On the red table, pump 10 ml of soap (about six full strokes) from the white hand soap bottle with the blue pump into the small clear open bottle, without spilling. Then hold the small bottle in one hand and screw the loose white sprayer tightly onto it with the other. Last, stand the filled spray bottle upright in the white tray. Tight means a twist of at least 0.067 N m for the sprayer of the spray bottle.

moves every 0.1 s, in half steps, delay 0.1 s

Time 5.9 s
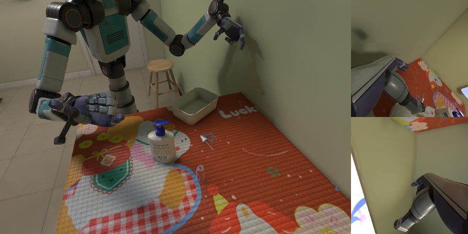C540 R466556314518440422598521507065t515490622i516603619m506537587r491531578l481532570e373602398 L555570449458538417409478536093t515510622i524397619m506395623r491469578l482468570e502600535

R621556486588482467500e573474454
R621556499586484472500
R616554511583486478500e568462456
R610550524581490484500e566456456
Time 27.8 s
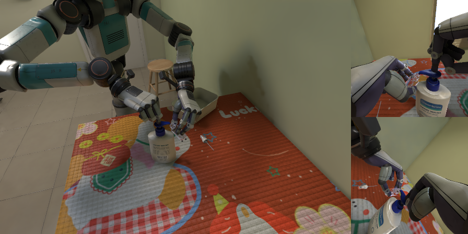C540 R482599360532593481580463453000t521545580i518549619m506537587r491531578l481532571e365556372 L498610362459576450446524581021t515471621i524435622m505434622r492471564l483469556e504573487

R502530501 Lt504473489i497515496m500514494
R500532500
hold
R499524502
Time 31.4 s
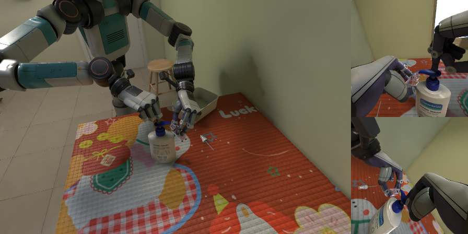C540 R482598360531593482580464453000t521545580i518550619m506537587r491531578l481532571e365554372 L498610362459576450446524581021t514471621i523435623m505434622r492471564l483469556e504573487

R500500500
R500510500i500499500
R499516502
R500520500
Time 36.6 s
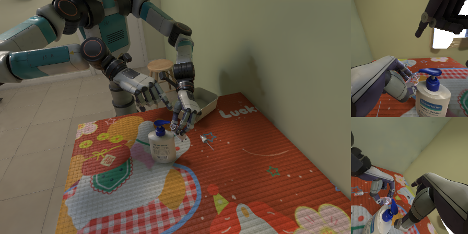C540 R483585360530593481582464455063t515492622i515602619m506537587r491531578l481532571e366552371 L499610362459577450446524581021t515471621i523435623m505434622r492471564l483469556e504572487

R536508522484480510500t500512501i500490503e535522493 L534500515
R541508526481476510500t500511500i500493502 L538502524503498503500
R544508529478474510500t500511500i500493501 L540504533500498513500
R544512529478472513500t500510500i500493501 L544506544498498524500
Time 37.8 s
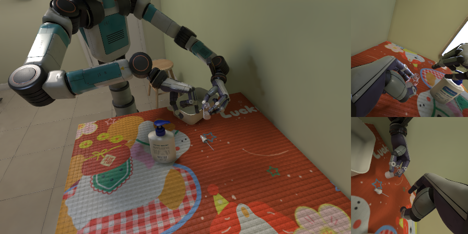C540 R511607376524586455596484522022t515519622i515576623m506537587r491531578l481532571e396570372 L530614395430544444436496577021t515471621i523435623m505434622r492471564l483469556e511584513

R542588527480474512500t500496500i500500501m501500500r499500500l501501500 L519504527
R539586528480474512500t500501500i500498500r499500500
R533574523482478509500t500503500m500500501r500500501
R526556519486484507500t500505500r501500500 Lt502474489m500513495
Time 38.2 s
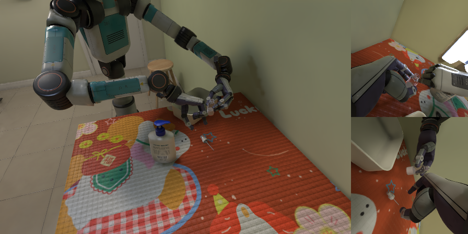C540 R520626381526581448591497541021t515518622i515573623m507536587r491532578l481532571e407577376 L533614399428540444436494577021t515471621i523435623m505434622r492471564l483469556e511584515

R514530512493490505500i500496500m500500499r500500499l501500500
Rt500507499i501491499m500499496r500499496l501499497
Rt500501500i500501500m500500499r500500499l501500500
Rm500500501 L499498502499500502500
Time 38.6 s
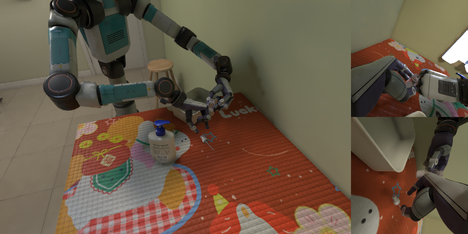C540 R521630383527580446589500545012t515524621i516567622m506536585r491531577l482532569e409578377 L532614399428540444436494577021t514471621i523436623m506434622r492471564l483469556e511584515

R500500500
hold
hold
hold
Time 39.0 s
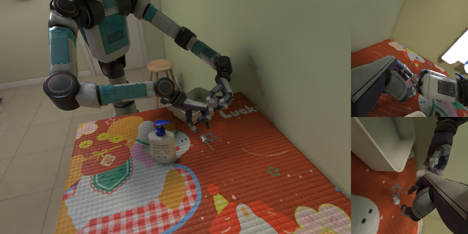C540 R521630383527580446589500545017t515522622i515573623m506536587r492532578l482532570e409578377 L533614399428539443436494577021t514471621i523436623m506434622r492471564l483469556e511585515

Lt504474489
hold
hold
R504522493t500501500e503502503
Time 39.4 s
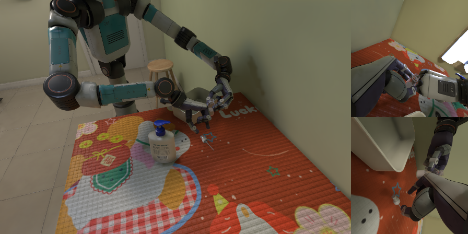C540 R521630383527580446589500545017t515522622i515573623m506536587r492532578l482532570e409578377 L533614399428539443436494577021t514471621i523436623m506434622r492471564l483469556e511585515

R506544487t500503500i500498500e509510508 L497498500
R506544487t500508498i500494499m500499497r500499497l501500498e508514509
R503532490t499500500i500501500m499500500r500499500l500500501e504512508
R502522494t500498500i500501500m500500501l500500501e505510507
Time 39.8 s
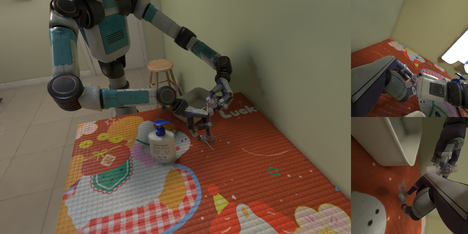C540 R523638380527580447589500545010t515527621i515569622m506536585r492531577l482532569e411580379 L532614399428539443436494577021t514471621i523436623m506434622r492471564l483469556e511585515

R501518496t500496501r500500501e503508505
R501510496e503504503
Re502500501 Lt505474489
hold
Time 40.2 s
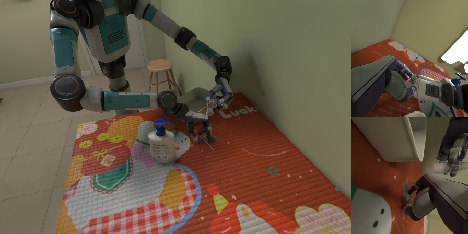C540 R523641379527580447589500545015t515523622i515572623m507536587r492531578l482532571e411581380 L532614399428539443436494577021t514471621i523435623m506434622r492471564l483469556e511585515

hold
Rt500502500i500501500
Rt500506500i500498500
Rt500509500i500494500
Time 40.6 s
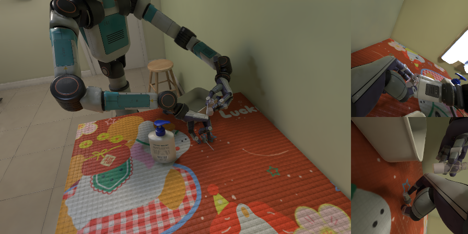C540 R523641379527580446589500545014t515525622i516572623m507536587r492531578l482532571e411581380 L532614399428539443436494577021t515471621i523435623m506434622r492471564l483469556e511585515

Rt500511500i500491499
Rt500504500i501490499
Rt500503500i500497500
Rt500503498i500501500m500500499
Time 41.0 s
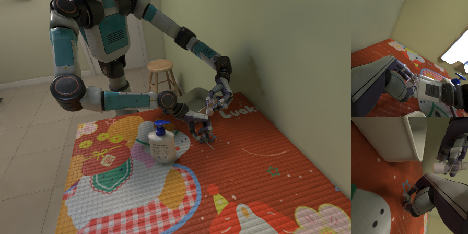C540 R523641379527580446589500545004t515531622i516564622m507536587r492531578l482532571e411581380 L532614399428539443436494577021t515471621i523435623m506434622r492471564l483469556e511585515

Rt501510496i500495499m500499497r500499497l501500497
Rt502514494i502488497m500498496r500499496l502499496
Rt501512496i502486497m500498496r500499496
Rt501512496i502486497m500498496r500499496l502499496
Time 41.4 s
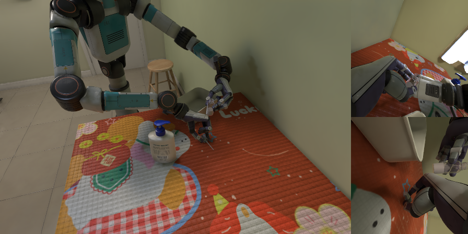C540 R523641379527580446589500545000t516535621i516565622m507534584r492530575l483531567e411581380 L532614399428539443436494577021t515471621i523435623m506434622r492471564l483469556e511585515

Rm500498496r500499496l501499496
Rm500498496r500499496
R499500502m500499496r500499496l501499496
Rm500499496r500499496l501500496
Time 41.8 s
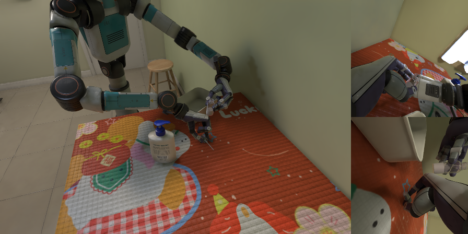C540 R523641379527580446589500545000t515534621i515564622m507532579r492529571l483530563e411581380 L532614399428539443436494577021t515471621i523435623m506434622r492471564l483469556e511585515

R500496500m500499496r500499496
R500486500m500499496r500499496
R500474500m500499496r500499496l500501498
R502462504
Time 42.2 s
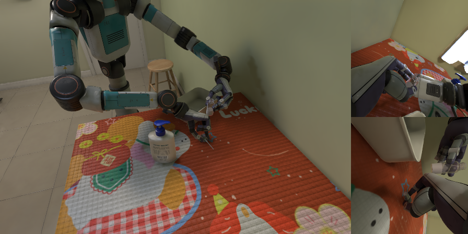C540 R523638379527580446589500545000t515534621i515564622m507531574r492528567l484530559e411580379 L532614399428539443436494577021t515471621i523435623m506434622r492471564l483469556e511585515

R502456510503502500500m500500497r500500497
R502456510513506500500
R505460507526512501500
R506458505533514501500m500501498r499501498
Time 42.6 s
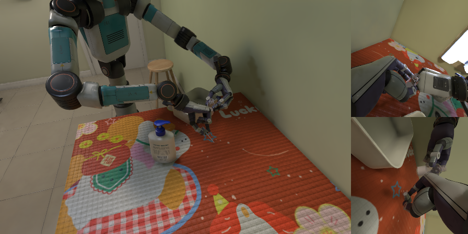C540 R524629381525585453591496541000t515534621i515564622m507531572r492528565l483531557e411577377 L532614399428539443436494577021t515471621i523435623m506434622r492471564l483469556e511585515

R505456507534514503500
R506452508534514503500
R508450509534514503500
R508448509534514503500
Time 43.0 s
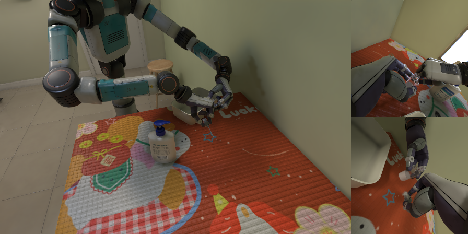C540 R525620383519595474595489528000t515534621i515564622m507532570r492528565l483531557e413573376 L532614399428539443436494577021t515471621i523435623m506434622r492471564l483469556e511585515

R507448511534514503500e506478492
R505450509533514501500
R505452509533514501500
R507454511534514503500
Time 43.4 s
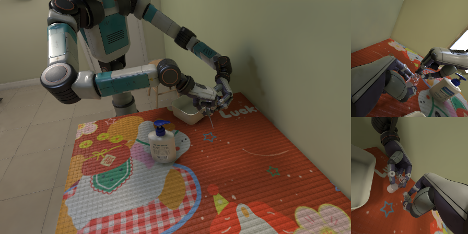C540 R526609386516599497598485515000t515534621i515564622m507532570r492528565l483531557e414569375 L532614399428539443436494577021t515471621i523435623m506434622r492471564l483469556e511585515

R507456511534514503500
R507462511533514501500
R505464509533514501500
R505466509533514501500
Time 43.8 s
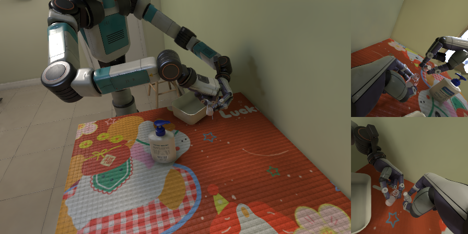C540 R528601390515597521599484500000t515534621i515564622m507532570r492528565l483531557e416568375 L532614399428539443436494577021t515471621i523435623m506434622r492471564l483469556e511585515

R505470509533514501500
R505474509534514503500 Lt503474489
R505474509534514503500
R507476511534514500500
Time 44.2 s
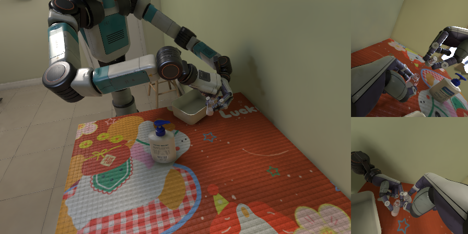C540 R529594392517589543598488486000t515534621i515564622m507532570r492528565l483531557e416569375 L532614399428539443436494577021t515471621i523435623m506434622r492471564l483469556e511585515

R505478512534514500500
R504480511533514501500
R504482508533514501500
R502484507534514503500
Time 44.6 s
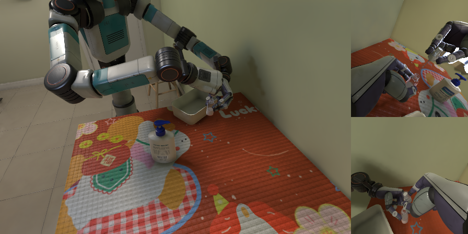C540 R531589395522575562596494473000t515534621i515564622m507532570r492528565l483531557e416571376 L532614399428539443436494577021t515471621i523435623m506434622r492471564l483469556e511585515

R502488507533512501500e494506501
R504492508523510501500
R502498510514506502500
R502500507507502501500
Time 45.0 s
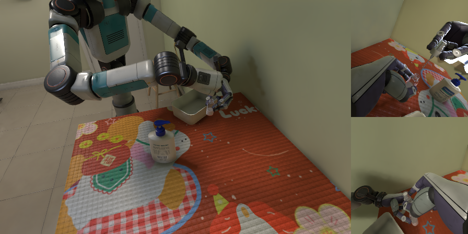C540 R531587397526563573594501465000t515534621i515564622m507532570r492528565l483531557e415572376 L532614399428539443436494577021t515471621i523435623m506434622r492471564l483469556e511585515

R500500503
hold
hold
R496508502504500493500
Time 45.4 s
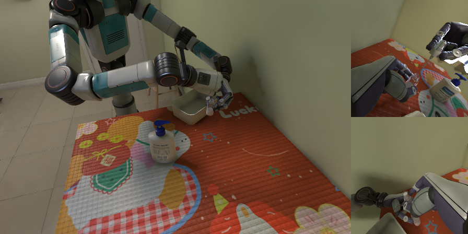C540 R532587398526563573594501465000t515534621i515564622m507532570r492528565l483531557e415572376 L532614399428539443436494577021t515471621i523435623m506434622r492471564l483469556e511585515

R494516501507500488500
R494522501505500491500
R497524500
R499532502
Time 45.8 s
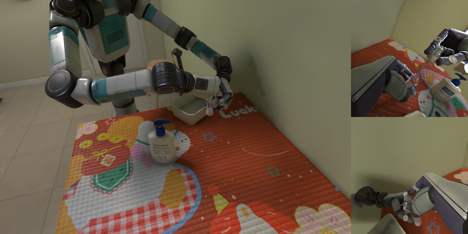C540 R531592398530558575594497465000t515534621i515564622m507532570r492528565l483531557e413577378 L532614399428539443436494577021t515471621i523435623m506434622r492471564l483469556e511585515

R498538499
R498544499
R497542500
R499532502
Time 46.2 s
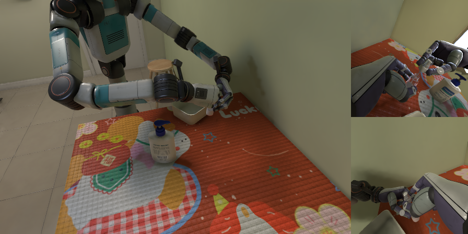C540 R531601398530558576594497465000t515534621i515564622m507532570r492528565l483531557e412581380 L532614399428539443436494577021t515471621i523435623m506434622r492471564l483469556e511585515

R498520499500502500500
R498514499500506500500
R497512500500512500500
R496508502498520499500
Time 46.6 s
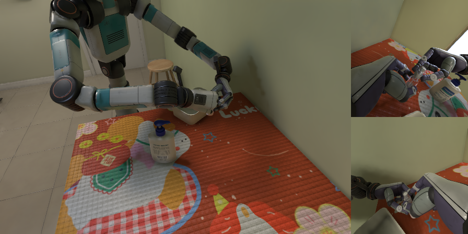C540 R531605397533558574592497461000t515534621i515564622m507532570r492528565l483531557e411583381 L532614399428539443436494577021t515471621i523435623m506434622r492471564l483469556e511585515

R496506502497526500500
R495506503500530500500t500512496i502487497r500500498
R495506506500532500500
R495506506498534499500
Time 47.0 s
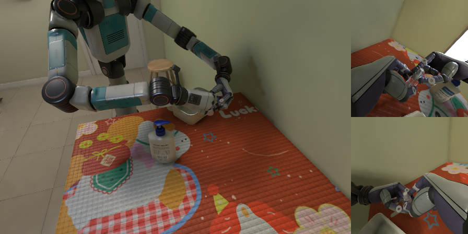C540 R530606398548559565581496442000t516534621i516564622m507532570r492528565l483531557e405583379 L532614399428539444437494577021t514471621i523435623m506434622r492471564l483469556e511585515

R498504506498534499500
R497502503500532500500
R497502503500528500500e496542530
R499502502500518500500
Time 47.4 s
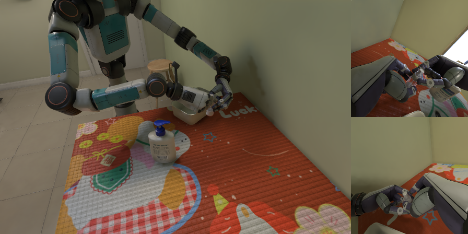C540 R530607398562559551566495425000t515534621i516564622m507532570r492528565l483531557e402591385 L532614399427539443437494577021t513471621i523436622m506434623r492471564l483469556e511585515

R500502500500508500500
L502498501
hold
Rt500509497i501490498l501500500
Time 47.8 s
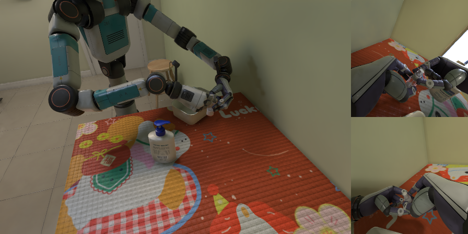C540 R530606398564558549563495423000t515534621i516564622m507532570r492528565l483531557e402593386 L532614399428539443436494577021t513471621i523436622m506434623r492471564l483469556e511585515

Rt500503499i500497499r500500499l501500500
Rt500499500i500501500r500500501l500500501
R498502499r500500501l500500501
Rt500499500i500501500r499500500
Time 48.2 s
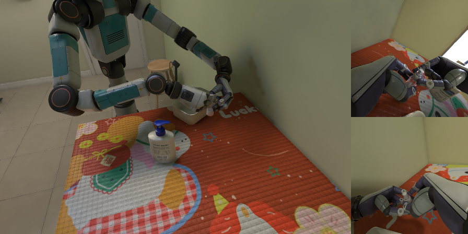C540 R530607398564559549563495423001t516532621i516565623m507532570r492528565l483531557e402593386 L532614399428539443437494577021t514471621i523436622m506434623r492471564l483469556e511585515

Ri500501500r500500499
Rt500497500i500503500
Rt499493500i499506500m500500504r500500503l500500503
Rm500501507r499501505l500499505
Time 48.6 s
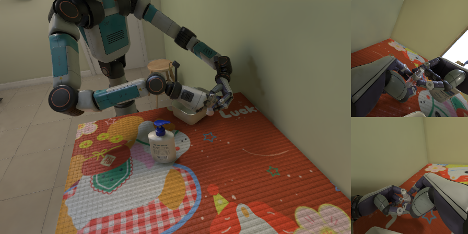C540 R530607398564559549563495423006t516530622i515568623m507532571r492528566l483531558e402593386 L532614399428539443436494577021t514471621i523436622m506434623r492471564l483469556e511585515

Ri500502500m500502512r499501505l500501509
R500496500r500501504l500501506 Lt505474489m500514494
R494480495m500502506r500502505l500501504
R486462491m499502504r500502505
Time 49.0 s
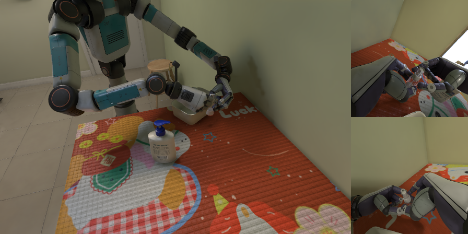C540 R530606397564559549563495423012t515525621i515570623m507534582r492530573l482531565e402592386 L532614399428539443436494577021t515471622i524436622m507435622r492471564l483469556e511585515

R483452489r500501503l500501502
R486456491m500501503r500501503l500501505
R491474495
Rm500501502
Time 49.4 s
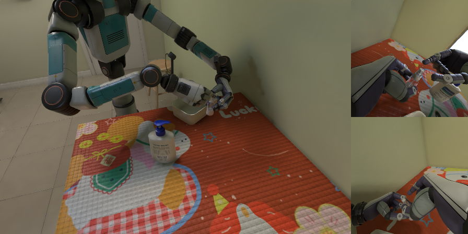C540 R527597396564559549563495423013t515525621i515570623m507536585r492531578l482532569e400589383 L532614399428539443436494577021t515471622i524436622m507435622r492471564l483469556e511585515

hold
R500498500
hold
Rt500496501i500505500m500502503
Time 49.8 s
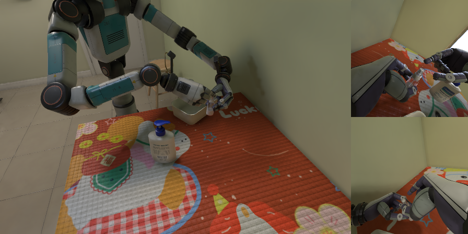C540 R527597395564559549563495423013t515525621i515570623m506537587r492532578l482532570e400588382 L532614399428539443436494577021t515471622i524436622m507435622r492471564l483469556e511585515

Rt500486503i500516500m499510519
Rt500476502i503524498m498535533
Rt501474500i506527497m500557532
Rt500477498m502550518
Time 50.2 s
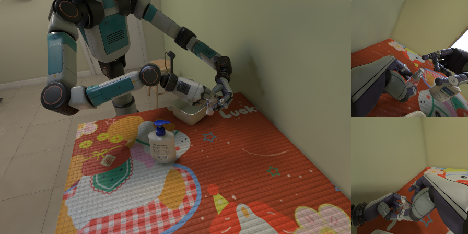C540 R527597395564559549563495423061t515504624i518593622m505567618r492532578l482532570e400588382 L532614399428539443436494577021t515471622i524436622m507435622r492471564l483469556e511585515

Rt500486498i505511497m501534504
Rm501518500
hold
R500500500498498499500t500501500i501498501m500497500
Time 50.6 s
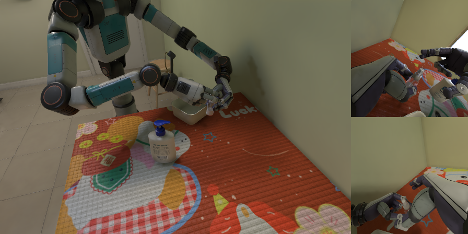C540 R527597395564559549563495423093t515490622i523603619m507603623r492532578l482532570e400588382 L532614399428539443436494577021t515471622i524436622m507435622r492471564l483469556e511585515

R500498500496492499500t500505500i501495502m500490500
R502498501491484498500t500508500i500492503
R504498501487474497500t500510500i500490503m500491500
R504496501485468496500t500511500i500489503m500491500
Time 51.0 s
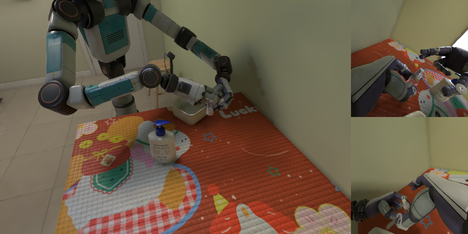C540 R527597396559561553572490431081t515498622i524595622m507593623r492532578l482532570e400584380 L532614399428539443436494577021t515471622i524436622m507435622r492471564l483469556e511585515

R503494500484466494500t500511500i500489502m500489500
R503496500483466496500t500511500i500489501m500489500
R503496500483468496500t500509500i500491500m500489500
R504496501483468496500t500507500i500492500m500489500
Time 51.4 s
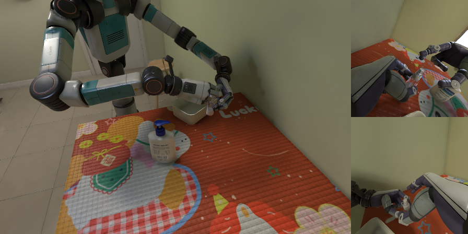C540 R528597396547566558586480453055t515510622i524582623m506580623r492532578l482532570e402575375 L532614399428539443436494577021t515471622i524436622m507435622r492471564l483469556e511585515

R504496501481466495500t500506500i500493500m500494500
R503496503481466495500t500507500i500492500m500494500
R503496503484466494500t500508500i500492500m500495500
R505496504484466494500t500508500
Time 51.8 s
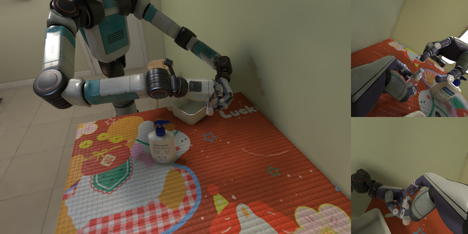C540 R528597396535572560594472479038t515519622i524572623m506571623r492532578l482532570e408575376 L532614399428539443436494577021t515471622i524436622m507435622r492471564l483469556e511585515

R505496504483466496500t500507500
R503496503481466495500t500502499i500496499m500497499
R503496503481466495500t500503500i500499500m500500499
R505496504483466496500t500502500
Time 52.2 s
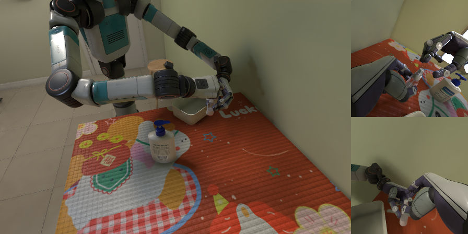C540 R529596397523579557594467508028t515524622i524568623m506568623r492532578l482532570e416575378 L532614399428539443436494577021t515471622i524436622m507435622r492471564l483469556e511585515

R505496504483466496500
R503498505483466496500
R502496504483468496500
R503496503483468496500e543474508
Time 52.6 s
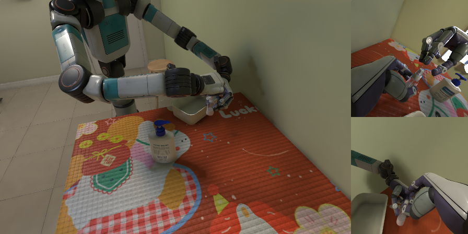C540 R529596397512585551588467535028t515526622i524569623m506569622r492532578l482532570e426572380 L532614399428539443436494577021t515471622i524436622m507435622r492471564l483469556e511585515

R505496504483466496500
R505496504483466496500
R503496505481468495500
R502496504481468495500
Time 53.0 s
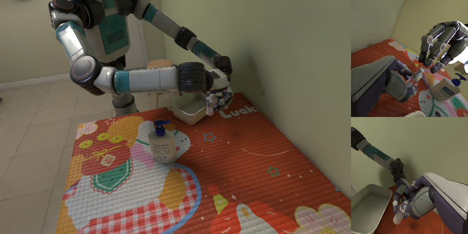C540 R530595397503591541574470560028t515526622i524569623m506569622r492532578l482532570e435567383 L532614399428539443436494577021t515471622i524436622m507435622r492471564l483469556e511585515

R502496504483466496500
R503498505483466496500
R503498505483468496500
R502496504483468496500
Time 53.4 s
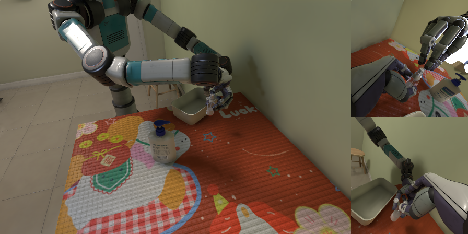C540 R530595398498596529556477580028t515526622i524569623m506569622r492532578l482532570e445561388 L532614399428539443436494577021t515471622i524436622m507435622r492471564l483469556e511585515

R500498503483466496500
R501498506483466496500
R501498506483468496500
R501496506481468495500
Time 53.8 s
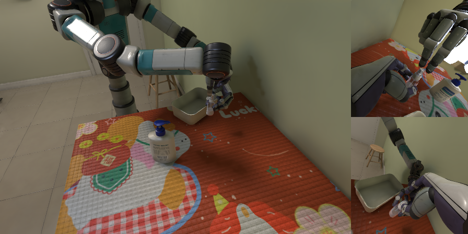C540 R531595398496599516533487593028t515526622i524569623m506569622r492532578l482532570e453555393 L532614399428539443436494577021t515471622i524436622m507435622r492471564l483469556e511585515

R501498506481466495500
R502498504483466496500
R502500504484470497500
R502504507487476497500
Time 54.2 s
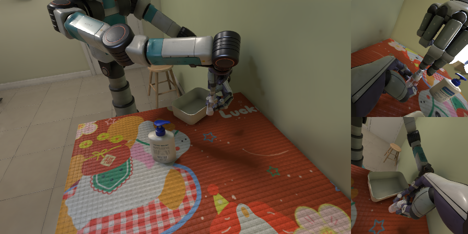C540 R531595399497600502509498600028t515526622i524569623m506569622r492532578l482532570e459550399 L532614399428539443436494577021t515471622i524436622m507435622r492471564l483469556e511585515

R502510504491486498500
R500514500497496500500
R500510500
hold
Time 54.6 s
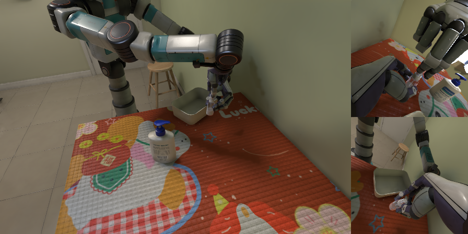C540 R531598399498600498503502600028t515526622i524569623m506569622r492532578l482532570e461550402 L532614399428539443436494577021t515471622i524436622m507435622r492471564l483469556e511585515

hold
R497510500
R497524500
R498528499
